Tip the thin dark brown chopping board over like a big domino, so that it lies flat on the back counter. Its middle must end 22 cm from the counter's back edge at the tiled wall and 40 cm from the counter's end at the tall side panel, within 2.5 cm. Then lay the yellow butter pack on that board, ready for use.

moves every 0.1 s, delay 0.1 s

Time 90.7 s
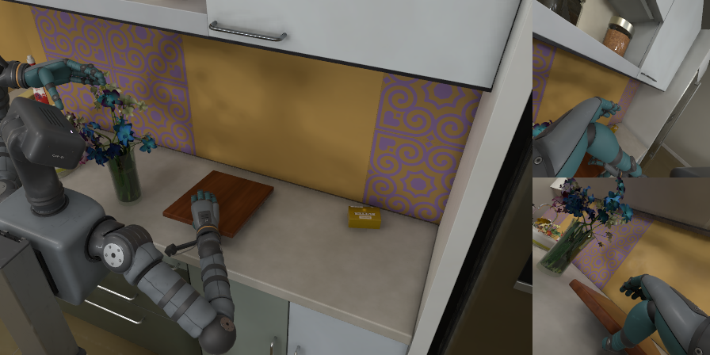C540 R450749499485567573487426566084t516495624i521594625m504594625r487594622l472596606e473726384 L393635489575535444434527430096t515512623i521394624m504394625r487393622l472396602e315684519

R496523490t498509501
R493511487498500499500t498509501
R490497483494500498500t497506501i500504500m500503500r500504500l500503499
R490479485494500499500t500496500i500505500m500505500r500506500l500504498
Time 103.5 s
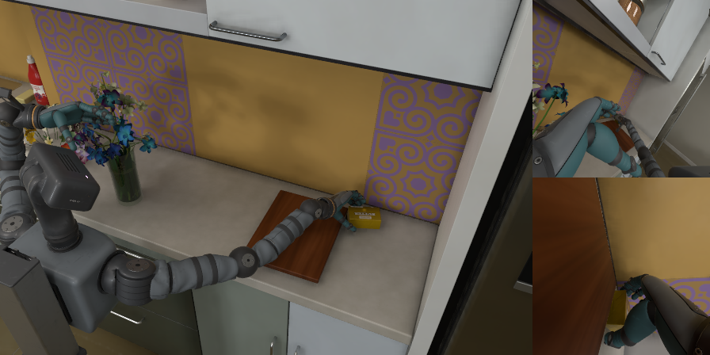C540 R571762514572569499522479595069t515504625i521588625m504590625r488588621l472579609e485736445 L393664489575535444434527430096t515512623i521394624m504394625r487393622l472396602e314713519

Rt500511500i500488500m500501500r500487500l500498500
Rt500501500i500493500m500500499r500496500l500502500
Rt501503500i500501500m500498500l500505500
Rt501508500i500499500m500496500
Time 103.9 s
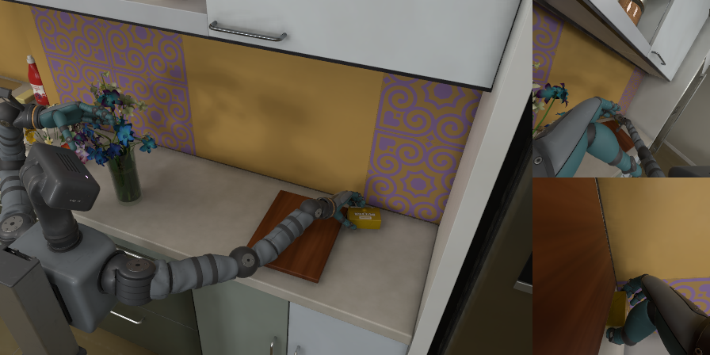C540 R571762514572569499522479595063t515507625i521582626m504588625r488580621l472580609e485736445 L393664489575535444434527430096t515512623i521394624m504394625r487393622l472396602e314713519

Rt501512500i500497500
Ri500495500
R496499493500503500500t500511499i500493499m500494499r500499500l500498500
R494500483499509500500
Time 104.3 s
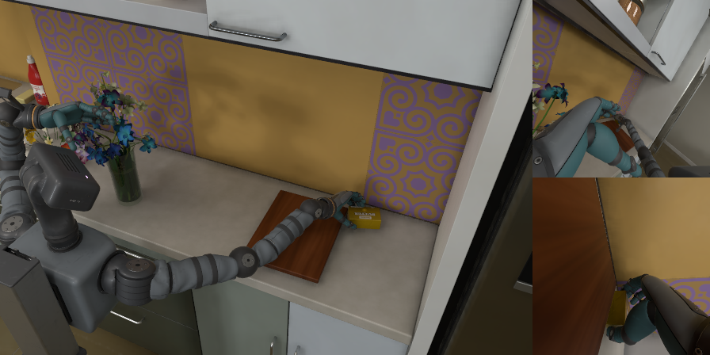C540 R571762513572569497524479595060t515510625i521583626m504588625r488580621l473582609e486737443 L393664489575535444434527430096t515512623i521394624m504394625r487393622l472396602e314713519

R492500474500514500500
R491499469500517500500
R491499469500517500500
R492499473500516500500
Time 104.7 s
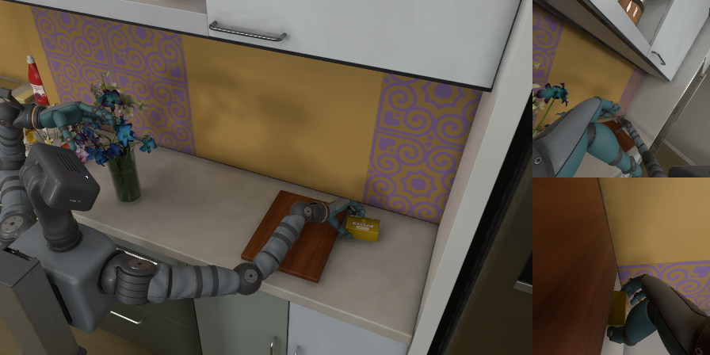C540 R567762500570569480545480587060t515510624i521583625m504587625r488580621l473581609e488741433 L393664489575535444434527430096t515512623i521394624m504394625r487393622l472396602e314713519

R494499481500512500500t501505500i500497500m500497500
R497499491t500501500i500501500m500500501
Rt500499500m500501500r500501500l500501500
Rt500499500i500501500m500502500r500502500l500502500
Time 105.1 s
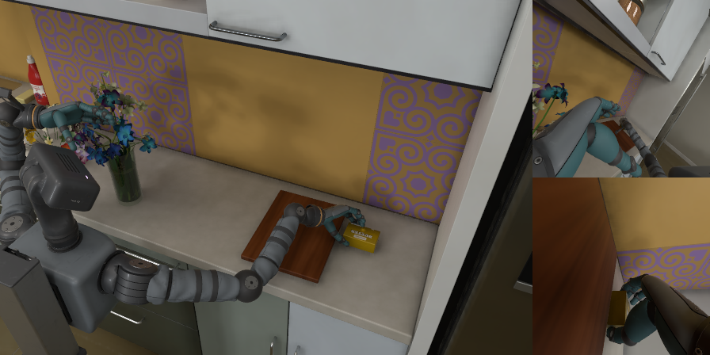C540 R566762495567569473554480582063t515508624i521584625m504589625r488580621l473581609e488742430 L393664489575535444434527430096t515512623i521394624m504394625r487393622l472396602e314713519

Rt500498500i500502500m500502499r500503500l500503500
Rt500497500i500503500m500503500r500504500l500503500
Rt500492500i500509500m500507500r500512500l500511498
Rm500504500l500511498
Rm500501500
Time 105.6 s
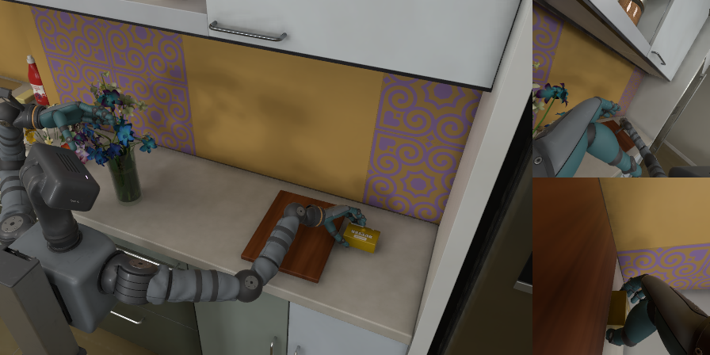C540 R566762495567569473554480582075t515503624i521591625m504594625r487589621l472591608e488742431 L393664489575535444434527430096t515512623i521394624m504394625r487393622l472396602e314713519

Ri500501500
R500499498501499502500m500499500r500501500
R505498496503497507500m500499500
R509498493505495511500
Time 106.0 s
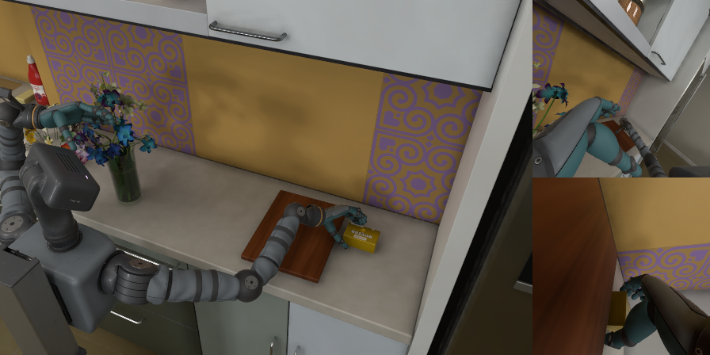C540 R567762495566571475553480582079t515500624i521594625m504594625r487593621l473594607e488741430 L393664489575535444434527430096t515512623i521394624m504394625r487393622l472396602e314713519

R511498492506494512500
R511498492506494512500
R509498493505495512500
R506499496504496508500
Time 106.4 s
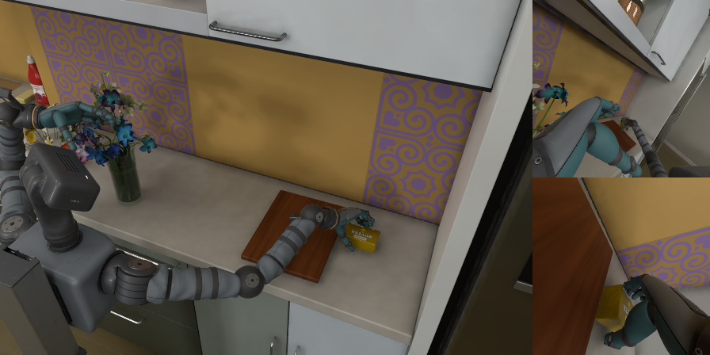C540 R572762492552584486550483585079t515500624i521594625m504593625r487594621l473594607e489736432 L393664489575535444434527430096t515512623i521394624m504394625r487393622l472396602e314713519

R501499498502498503500
hold
R498499499
hold
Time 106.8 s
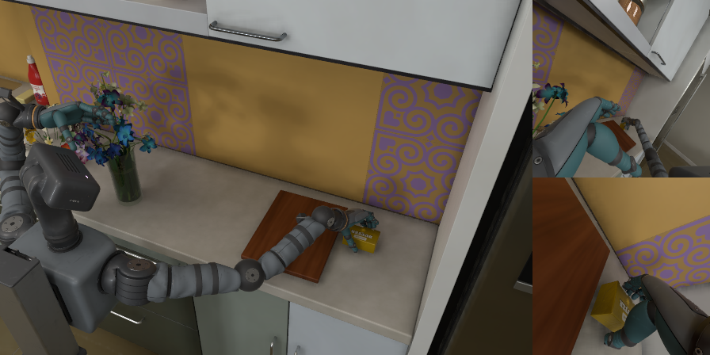C540 R573762492548587490548483586079t515500624i521594625m504593625r487594621l473594607e489735433 L393664489575535444434527430096t515512623i521394624m504394625r487393622l472396602e314713519

hold
Rt500506500i500493500m500494500r500494500l500494502
Rt500511500i500488500m500489500r500488500l500489502
Rt500512500i500487500m500488500r500487500l500487501
Rt500511500i500488500m500488500r500501500l499493499
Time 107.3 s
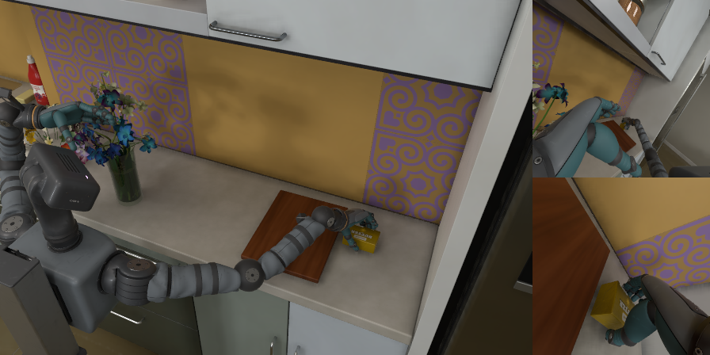C540 R573762492548587490548483586061t515507624i521582625m504584625r487586621l473581611e489735433 L393664489575535444434527430096t515512623i521394624m504394625r487393622l472396602e314713519

R498499499t500502500i500501500m500501500r500499500l499500498
Rt500507500i500501500m500502500
Rt501512500i499498500m500500499
Ri499495500m500497499
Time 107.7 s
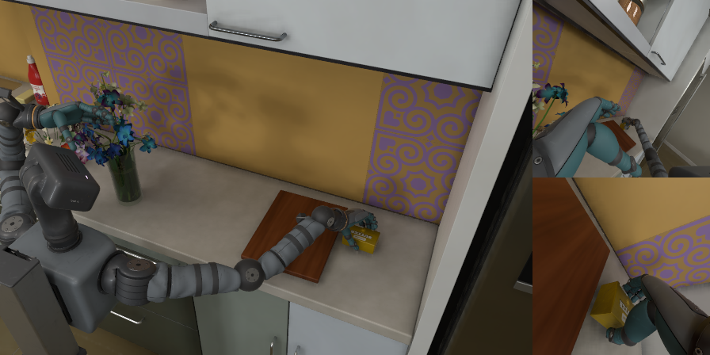C540 R573762492548587490548483586060t515509625i521582625m504585626r487586621l473581609e489735433 L393664489575535444434527430096t515512623i521394624m504394625r487393622l472396602e314713519

R497491499t500512499i500493499m500495499l500498500
R495477498i500492499m500494499
R491465499501498499500t499511499
R483462502500495500500i500494500m500496500r501498500
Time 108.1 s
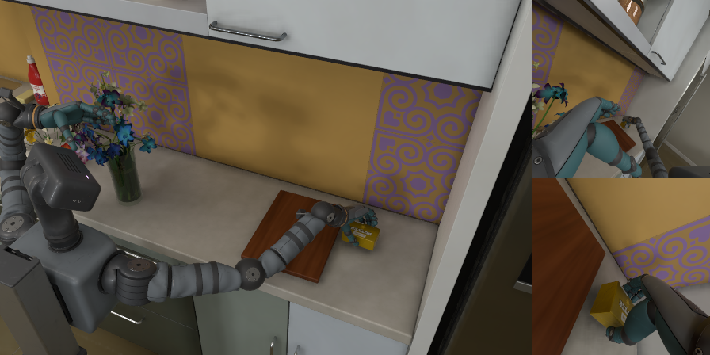C540 R571754492549587491547483587058t516509625i521581625m504583625r487586621l473579609e490733432 L393664489575535444434527430096t515512623i521394624m504394625r487393622l472396602e314713519

R476471507500490500500
R469485512500485500500
R464495513500483501500e501505486
R460497513500483501500e501504484
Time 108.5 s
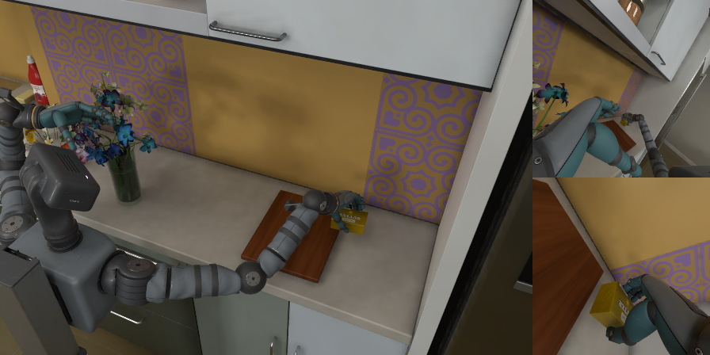C540 R559746497549587500529483594058t516509625i521581625m504583625r488586621l473579609e490733427 L393664489575535444434527430096t515512623i521394624m504394625r487393622l472396602e314713519

R456497510500482500500
R452497507501482500500
R453496505501484500500t498512499m501496499r500498500
R457496503500486500500
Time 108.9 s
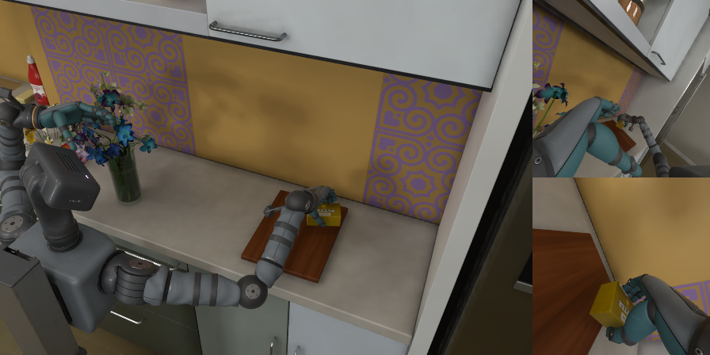C540 R539745502548587514503483599058t516509625i521581625m504583625r488586621l473579609e491735418 L393664489575535444434527430096t515512623i521394624m504394625r487393622l472396602e314713519

R469497501500490501500
R486498500
hold
hold
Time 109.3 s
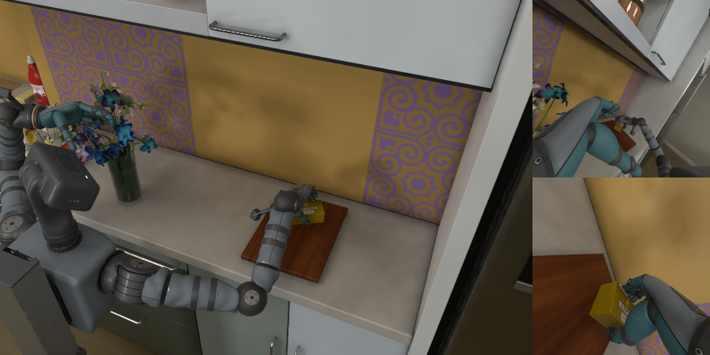C540 R531745502546587518494483598058t515509624i521581625m504583625r488586621l473579609e491735415 L393664489575535444434527430096t515512623i521394624m504394625r487393622l472396602e314713519

R498499499
R498500499
R499506499
R499513499
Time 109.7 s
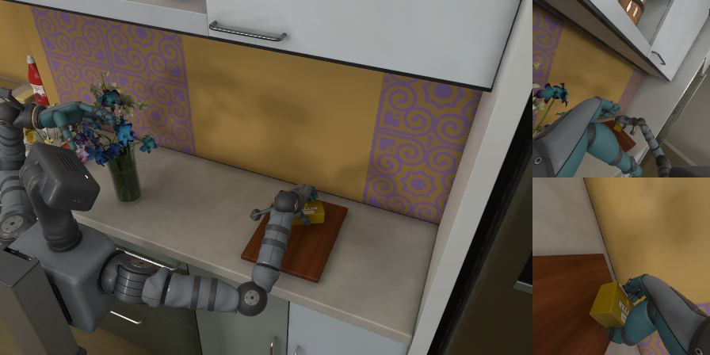C540 R531747502546587518494483598058t515509624i521581625m504583625r488586621l473579609e490735415 L393664489575535444434527430096t515512623i521394624m504394625r487393622l472396602e314713519

R499517498
R499517498
R499517498500499499500
R499516498t499509500i500496500m500497500r500499500
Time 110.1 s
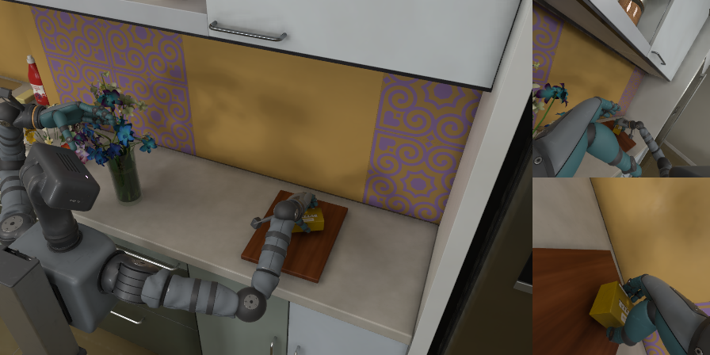C540 R531755502546587518494483598058t515509624i521581625m504583625r488586621l473579609e490737411 L393664489575535444434527430096t515512623i521394624m504394625r487393622l472396602e314713519

R499510499t500503500i500499500m500499500
Rt500499500i500501500m500501500r500501500l500501500
Rt500499500i500501500m500501500r500501500l500502500
Rt500499500i500502500m500502500r500502500l500503500
Rt500498500i500502500m500502500r500503500l500503500
Rt500495500i500507500m500505500r500506500l500507500
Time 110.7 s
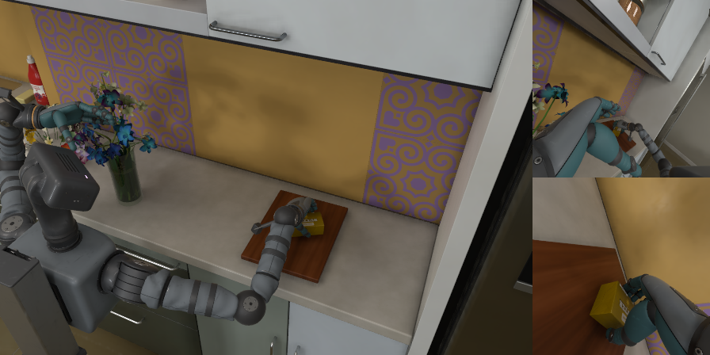C540 R531757502546587518493483598063t515506625i522584626m504586625r488588622l473582609e490737411 L393664489575535444434527430096t515512623i521394624m504394625r487393622l472396602e314713519

Rt500491500i500512500m500510500r500509500l500512498
Rt500493500m500508500r500506500
Ri499505500r500502500l500505498
R498497499l500503499
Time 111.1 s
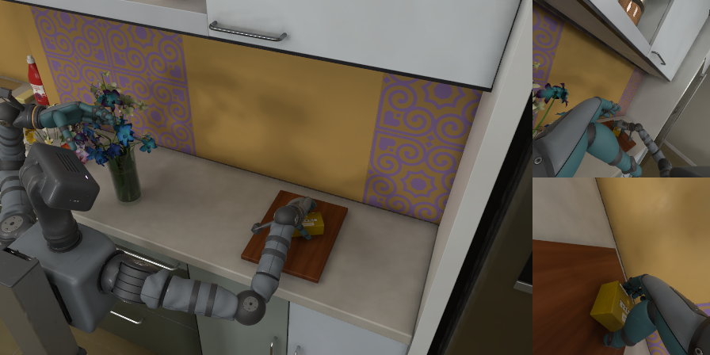C540 R531758502546587518493483598082t515498625i521595626m504595625r488596622l473594607e490737411 L393664489575535444434527430096t515512623i521394624m504394625r487393622l472396602e314713519

R498486499
R499473499
R499465496
R499463491
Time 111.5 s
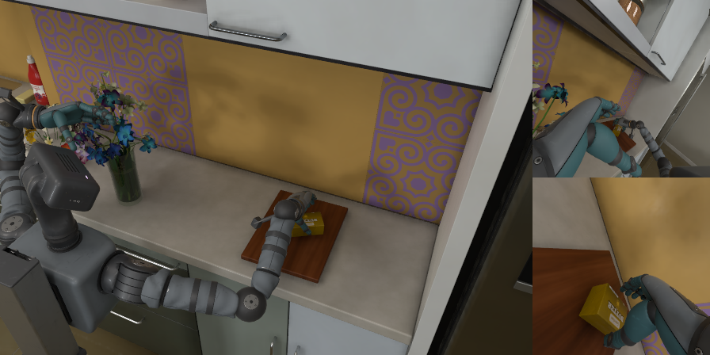C540 R531748501546587518493483598082t515498625i521596626m504595625r488596622l473596606e490735413 L393664489575535444434527430096t515512623i521394624m504394625r487393622l472396602e314713519

R500464481
R501466472
R501471469
R501477473
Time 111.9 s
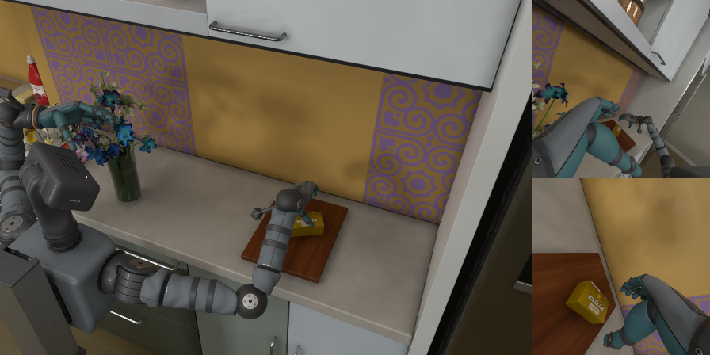C540 R532733491546587518493483598082t515498625i521596626m504595625r488596622l473596606e491729408 L393664489575535444434527430096t515512623i521394624m504394625r487393622l472396602e314713519

R500487485
R499496495
hold
hold
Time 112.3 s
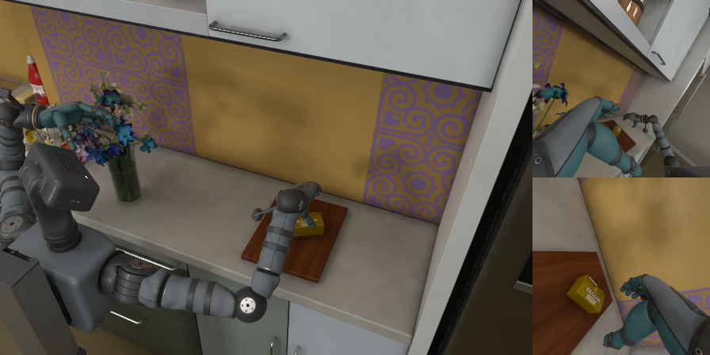C540 R532730487546587518493483598082t515498625i521596626m504595625r488596622l473596606e490728406 L393664489575535444434527430096t515512623i521394624m504394625r487393622l472396602e314713519

hold
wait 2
R499499500
hold
hold
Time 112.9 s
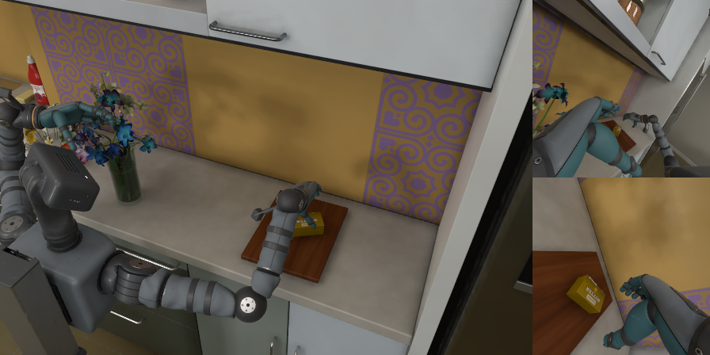C540 R532730487546587518493483598082t515498625i521596626m504595625r488596622l473596606e490728407 L393664489575535444434527430096t515512623i521394624m504394625r487393622l472396602e314713519

R499500499501500500500
hold
hold
hold
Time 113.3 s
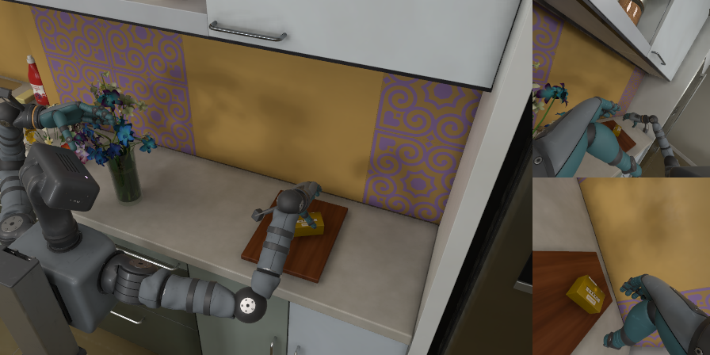C540 R533730487546587519493482598082t515498625i521596626m504595625r488596622l473596607e490728406 L393664489575535444434527430096t515512623i521394624m504394625r487393622l472396602e314713519

hold
hold
hold
hold
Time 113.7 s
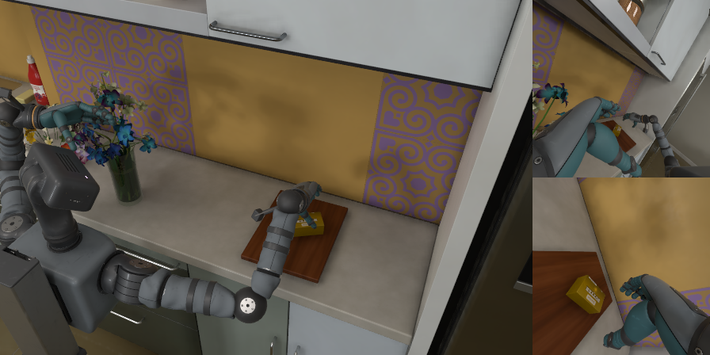C540 R533730487546587519493483598082t515498625i521596626m504595625r488596622l473596607e490728406 L393664489575535444434527430096t515512623i521394624m504394625r487393622l472396602e314713519

hold
hold
